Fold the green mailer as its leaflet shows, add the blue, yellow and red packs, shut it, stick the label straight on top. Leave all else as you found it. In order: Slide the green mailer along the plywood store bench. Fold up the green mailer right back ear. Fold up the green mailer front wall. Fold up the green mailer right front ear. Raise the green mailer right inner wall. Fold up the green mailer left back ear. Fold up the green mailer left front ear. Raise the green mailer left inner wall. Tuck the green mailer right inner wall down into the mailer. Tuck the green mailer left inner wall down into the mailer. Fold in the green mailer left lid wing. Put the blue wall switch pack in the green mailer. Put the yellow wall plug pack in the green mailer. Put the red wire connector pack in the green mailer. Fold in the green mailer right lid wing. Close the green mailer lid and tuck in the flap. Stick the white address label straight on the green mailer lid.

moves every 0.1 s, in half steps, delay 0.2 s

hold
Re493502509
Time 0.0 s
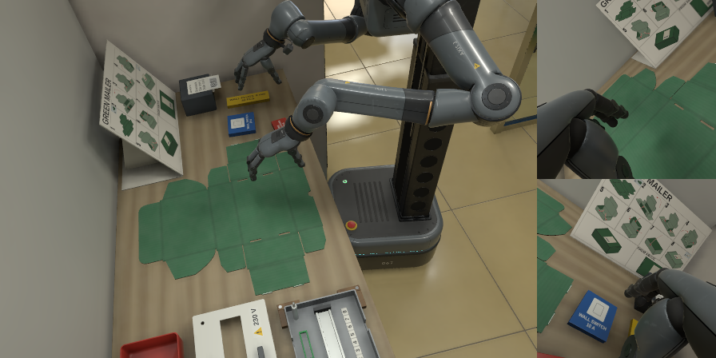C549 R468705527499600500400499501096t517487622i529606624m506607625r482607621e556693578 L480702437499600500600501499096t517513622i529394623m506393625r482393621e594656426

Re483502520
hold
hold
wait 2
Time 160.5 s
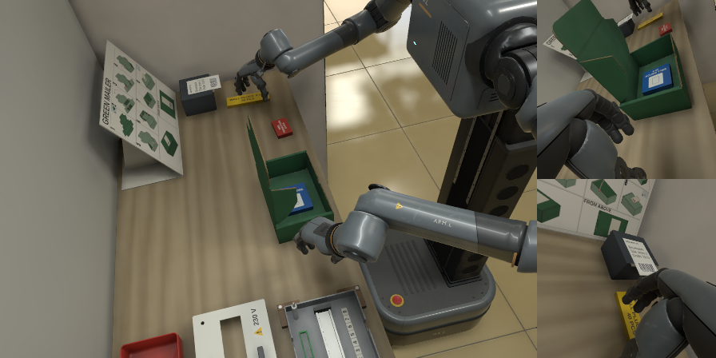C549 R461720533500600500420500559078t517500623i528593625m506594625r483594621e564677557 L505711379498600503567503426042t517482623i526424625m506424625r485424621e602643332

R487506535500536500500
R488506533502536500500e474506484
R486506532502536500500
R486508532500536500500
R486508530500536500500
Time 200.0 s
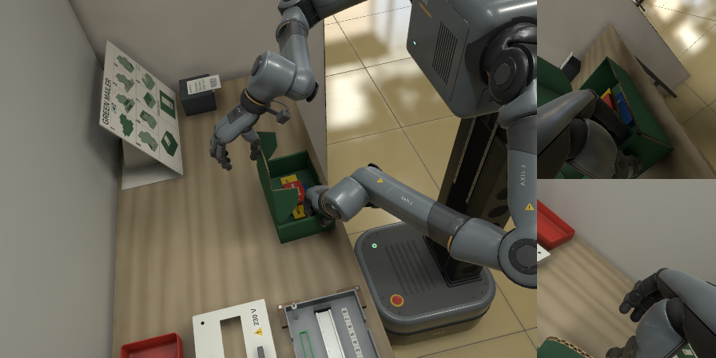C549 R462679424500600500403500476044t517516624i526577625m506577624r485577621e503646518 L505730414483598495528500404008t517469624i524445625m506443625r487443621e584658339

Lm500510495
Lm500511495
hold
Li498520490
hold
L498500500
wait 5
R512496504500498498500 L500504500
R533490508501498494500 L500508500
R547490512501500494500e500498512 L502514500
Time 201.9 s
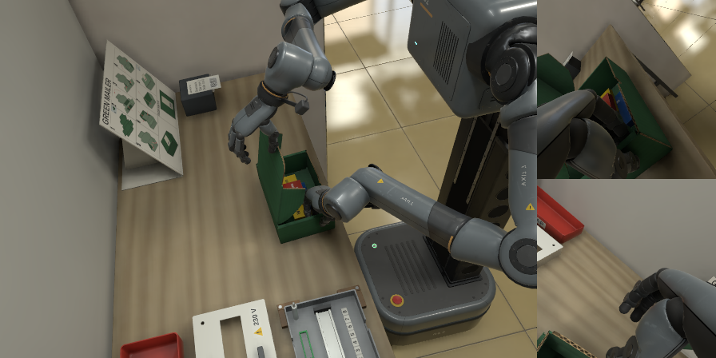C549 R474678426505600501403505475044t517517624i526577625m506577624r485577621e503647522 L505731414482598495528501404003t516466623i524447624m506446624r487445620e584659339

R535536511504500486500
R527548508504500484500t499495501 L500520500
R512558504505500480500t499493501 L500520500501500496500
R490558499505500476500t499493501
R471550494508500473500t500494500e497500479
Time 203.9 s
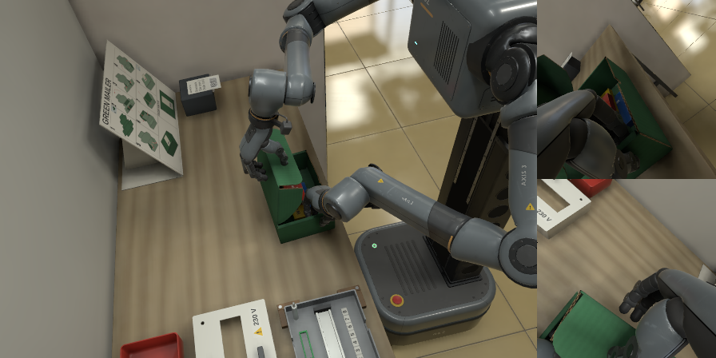C549 R479694428539592509411540477042t516518623i526577625m506577624r485577621e505651517 L505731414482598495528500404003t516466623i524447624m506446624r487445621e583659339

R476512495t502505500
R482510496
Rt502504500
hold
hold
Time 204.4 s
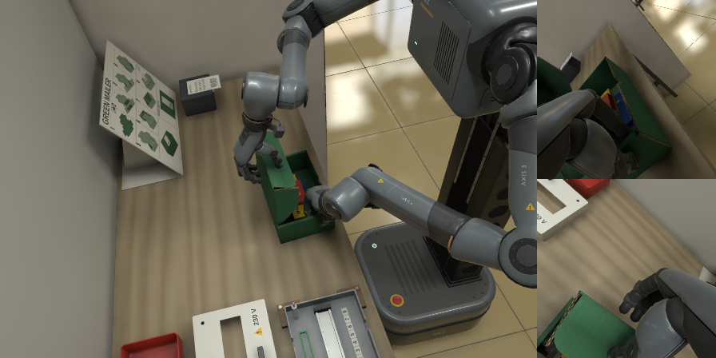C549 R475694427539592509411540478043t517518623i526577625m506577624r485577621e504651515 L505731414482598495528500404003t516466623i524447624m506446624r487445621e583659339

Rt502503500i500501500m500502500r500502500 L500514498t503481494i499510496m500505498r500502499
Rt502502500 L500510500501498496500t499500500i500501500m500501500r500501500
L500504500t500501500i500499500m500499500r500499500
Ri500501500 L500494500502498500500t500501500i500498500m500498500r500498500
Rt501504500 L504472497509498507500t500501500i500498500m500497500r500497500
R498506500 L507450493518498514500i500497500m500497500r500497500
L513444479519498513500t501507499i501490500m500491500r499491500
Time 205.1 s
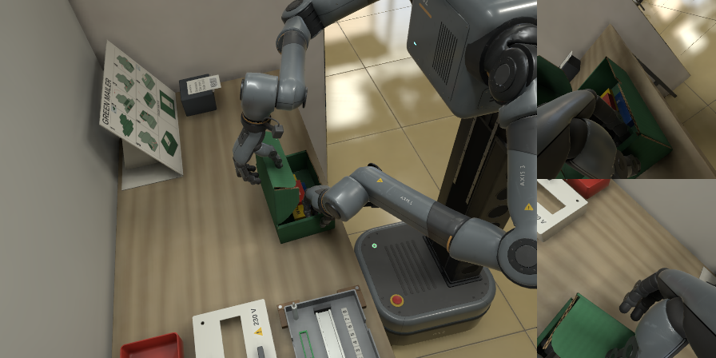C549 R475695427539592509411540477047t517515624i526578625m506579624r485579621e504651515 L505730414483598495529500404008t516469624i524445624m506444624r487444621e584658339

L515452464515498506500t501509500i501487500m500488500r499491500
L514470441506498497500t501506500r499490500
L506488422500498486500
L478498420497496477500i500498500m500498500
L446502432497496473500
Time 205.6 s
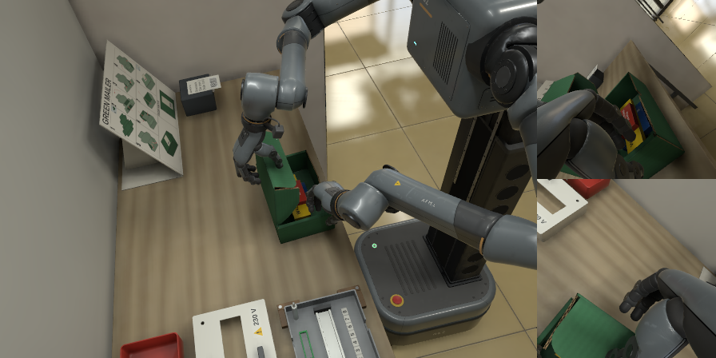C549 R475695427539592509411540477048t517515624i526578625m506579624r485579621e504651515 L508717407476597507530514406028t517477623i525432624m506432624r486433621e592642331

Rt501505499 L424508452499496474500
L410510466501496476500
L407512474501498476500
L406512478499498476500
L406514478499496478500
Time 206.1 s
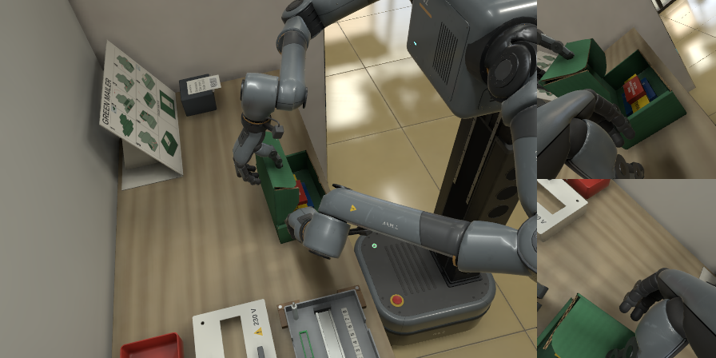C549 R475695427539592509411540477048t517514623i526578625m506579624r485579621e504651515 L497718391495600506535507407030t517477624i526430625m506430624r485430621e579643332

L412512476499496480500
Rt501505500 L447508485500496488500
L483504494
hold
Rt501507500
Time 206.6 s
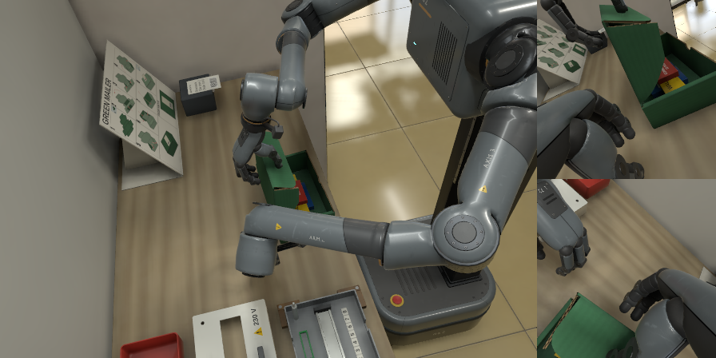C549 R475695427539592509411540477048t517514623i526578625m506579624r485579621e504651515 L473721386516598507539501408030t517477624i526430625m506430624r485430621e556650344

Rt501506501
hold
hold
L498504498
hold
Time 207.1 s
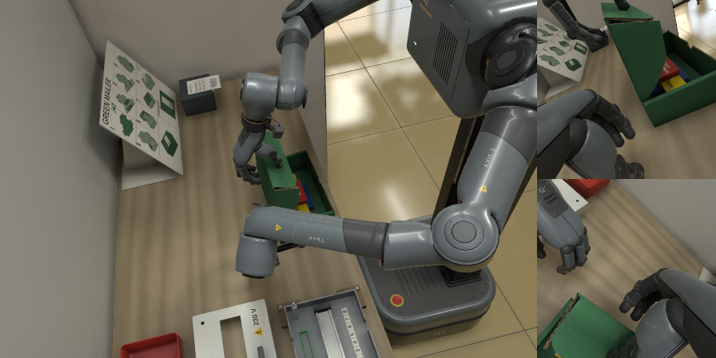C549 R475695427539592509411540477047t517515624i526578625m506579624r485579621e504651515 L473721385516599507539500408030t517477624i526430625m506430624r485430621e556650344

Rt501506499 L498502500
hold
hold
Rt501506499 L483516536501502496500t500505500i501494500m500494500r500495500
L468530574503502492500t500511500i501489500m500489500r499489500
L460534592503502490500t500513500i501487500m500487500r499487500
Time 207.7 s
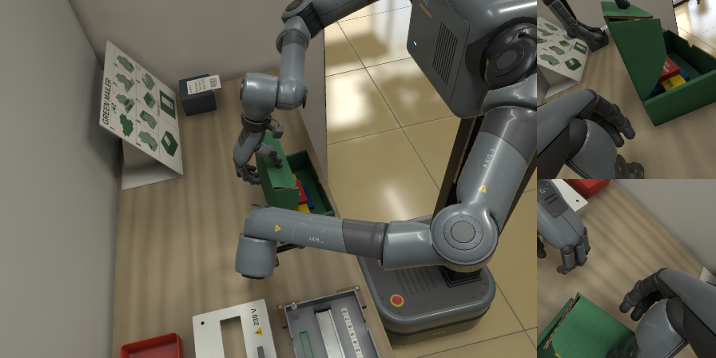C549 R475695427539592509411540477047t517515624i526578625m506579624r485579621e504651515 L473721385516599507539500408030t517477624i526430625m506430624r485430621e556651344

Rt502505500 L462534592503500490500e441516567
L472530589503500494500
L485526585
L501520573500500500500
R502506500499500504500 L513514556
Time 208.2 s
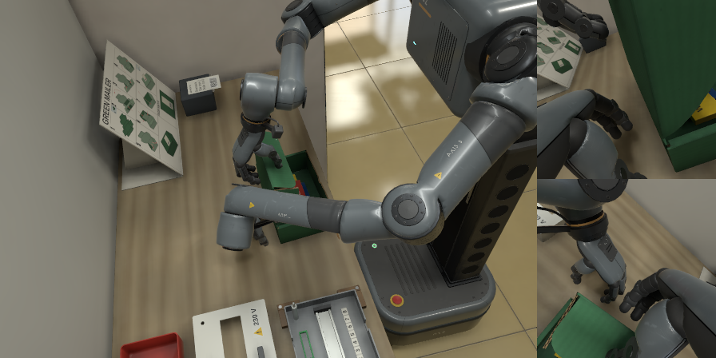C549 R475695427539592509411540477047t517515623i526578625m506579624r485579621e504651515 L465730410524597510538500408057t517490624i527417625m506416624r484416621e542656360

R525510507498500512500 L524508535
R551514513495500522500 L530502516
R554518515494500528500 L522500505
R545520512494500531500
R535524511491500535500 L500500500
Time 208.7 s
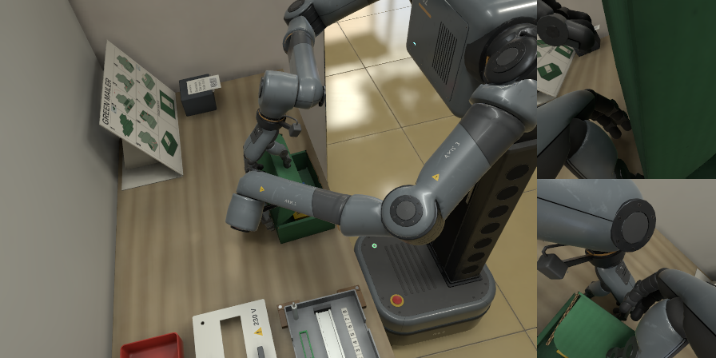C549 R482696428529595507407530476045t517517623i526578625m506579624r485579621e506653519 L469733421524597509538500408058t516490624i527416625m506416624r484416621e542659363

R531528510491500535500t500501500
R531530510491500535500 Lt501500500
R527532510491500537500e519518521
R525536509491500537500t500503500e518518516 Li500499500
R523538509491500537500e519522511 Lt502501500
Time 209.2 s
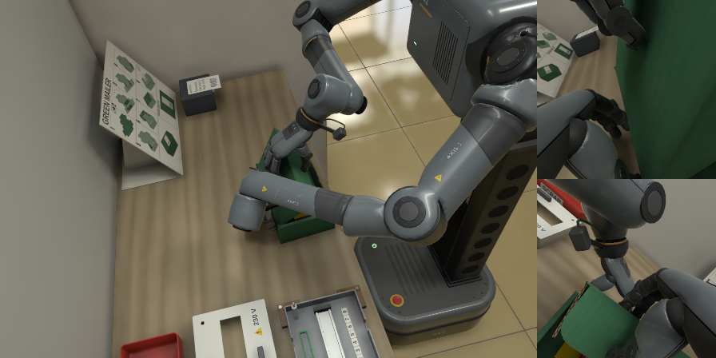C549 R490701430501600500403501475047t517515623i526578625m506579624r485579621e511659528 L470733421523597510538500408058t516490623i527416625m506416624r484416621e543659362

R523538509491502537500e521524507
R521540507491502537500t500507500e520524503 L500500502
R521550507491500537500
R521556507493498535500t500508500 L502500500
R517544506498500516500t501509500
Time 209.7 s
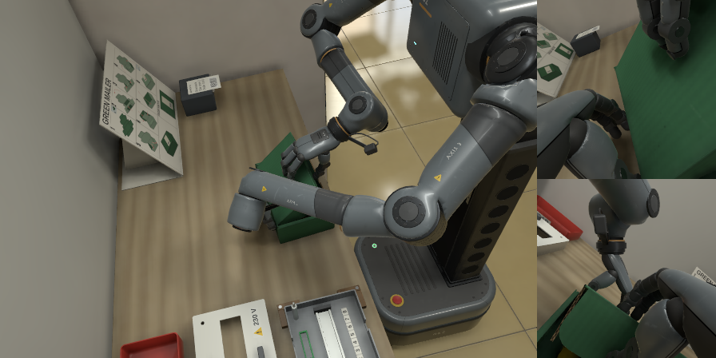C549 R498710432466594491409465477050t516512624i526578625m506579624r485579621e516665530 L470733421523597510538500408058t516490623i527416625m506416624r484416621e543659362

R514528504501500494500
R512516504505500478500t500507500
R514512504508500469500m500498500e497494506
R510510503511500465500i500498500e493492505
R508510503509500465500t501505499m500495500e496492503 Lt502501501i500500501
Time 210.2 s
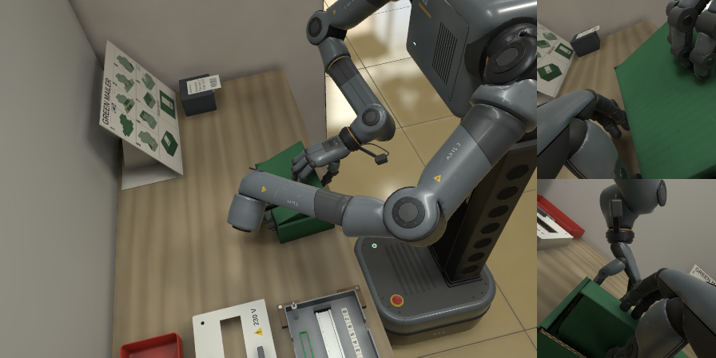C549 R502718433463593490410462478048t517516624i527580625m506581625r485579621e520669530 L470733421523597510538500408058t517490623i527416625m506416624r484416621e543659362

R508514501508500469500t501503499i500497500m500494500 Lt501500500
R508518501506500472500t501501500i500499500m500494500 Li500501500
R506522501505500476500t500497500m500495500
R504522503504500482500t500495500 L500500500t499500500
R502514502503500490500m500498499
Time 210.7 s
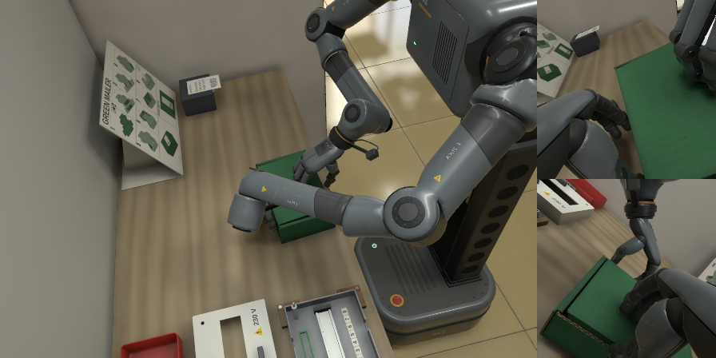C549 R506721434492600498403492476041t517521623i526578625m506579625r485579621e520668531 L470733421524597510538500408058t518491624i527416625m506416624r484416621e543659362

Rt500497500i500501500
R502508500m500501500
Rm500503500
hold
Rm500502500
hold
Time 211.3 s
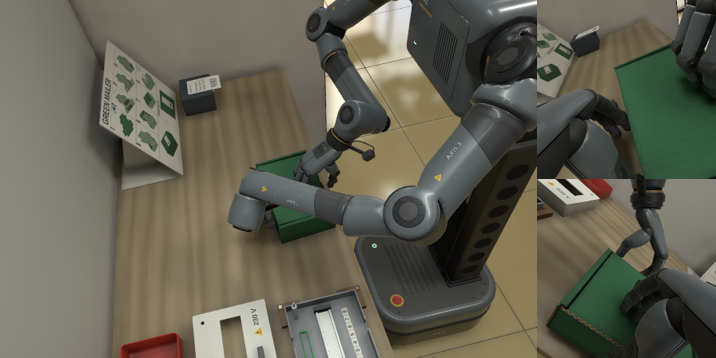C549 R506723434500600499403500476046t517516623i526579625m506577624r485579621e520668531 L470733421524597510538500408058t517491624i527417625m506416624r484416621e543659362

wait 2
Re512512504
Ri500499500e540538505
R502508500e562554506 L500498500
Re572558501
Re577554498
